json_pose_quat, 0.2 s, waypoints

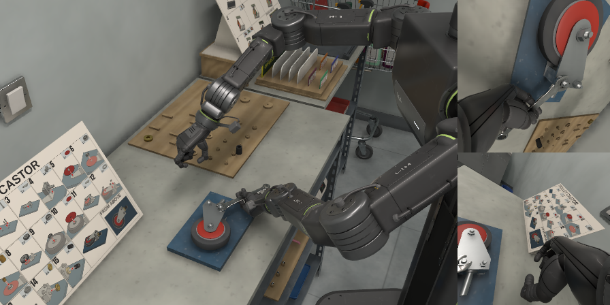R 626 -83 141, 0 0 -100, 90 43 0, 15, tips 14 20 91, 14 59 91, 5 36 62, -9 34 56, -18 33 50. L 498 -58 65, 50 -87 0, 0 0 100, 0, tips 14 -45 100, 21 -47 104, 4 -39 102, -8 -35 48, -18 -33 44. Base. Camera 579 904 938, -4 -79 -61, -100 5 0
{"right": {"position": [0.626, -0.083, 0.141], "rotation": [0.000, 0.533, 0.846, 0.001], "gripper": 0.015, "thumb": [0.014, 0.020, 0.091], "index": [0.014, 0.059, 0.091], "middle": [0.005, 0.036, 0.062], "ring": [-0.009, 0.034, 0.056], "little": [-0.018, 0.033, 0.050]}, "left": {"position": [0.498, -0.058, 0.065], "rotation": [0.683, 0.683, 0.183, 0.183], "gripper": 0.000, "thumb": [0.014, -0.045, 0.100], "index": [0.021, -0.047, 0.104], "middle": [0.004, -0.039, 0.102], "ring": [-0.008, -0.035, 0.048], "little": [-0.018, -0.033, 0.044]}, "base": [0.000, 0.000, 0.000]}

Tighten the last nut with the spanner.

{"right": {"thumb": [0.013, 0.020, 0.090], "index": [0.014, 0.059, 0.092], "ring": [-0.009, 0.034, 0.055]}, "left": {"position": [0.497, -0.055, 0.064], "rotation": [0.683, 0.684, 0.182, 0.181], "thumb": [0.016, -0.061, 0.091], "index": [0.018, -0.036, 0.099], "middle": [0.004, -0.032, 0.098], "ring": [-0.009, -0.036, 0.047], "little": [-0.018, -0.035, 0.043]}}
